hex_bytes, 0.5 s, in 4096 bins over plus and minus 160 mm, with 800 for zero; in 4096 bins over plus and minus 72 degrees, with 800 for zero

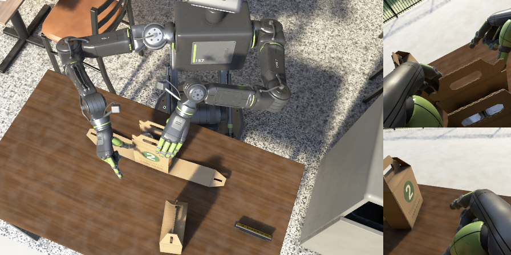R -155 1334 517, 65 72 -25, -31 -5 -95, 73, tips 15 -13 121, 16 106 124, 6 43 74, -10 40 66, -22 40 59. L -26 1291 576, -24 97 -4, 33 11 94, 74, tips 15 -3 124, 21 -92 126, 4 -93 125, -13 -95 122, -27 -96 107. Base. Camera 1511, 5 90 44, 100 -5 0

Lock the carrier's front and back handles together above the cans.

54781B5DB80B7F57E33C280C82681880080080080080080080080080080B7F37FF7EF8168437BD7C78045F48008387FE7FE9128098018278028008F68088018E5813800800800
